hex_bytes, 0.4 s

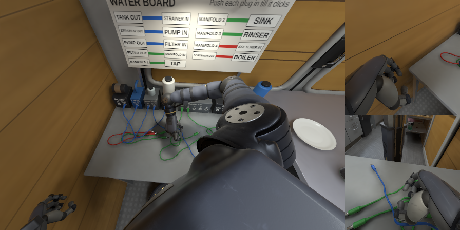R 49 618 299, 47 87 -15, -29 -1 -96, 14, tips 17 27 106, 17 67 108, 7 44 74, -10 40 66, -22 39 60. L -394 551 -6, 21 87 45, 90 0 -43, 14, tips 17 -27 106, 17 -67 108, 7 -43 75, -10 -40 66, -22 -39 59. Base. Head -43 54. Camera 703, 0 81 58, 100 0 0

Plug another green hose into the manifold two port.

88578188390E7F1636DBA800800800800800800800800800800800800800800800800800800800800800DB4800800800800800800800800800800800800800800800800800800800800
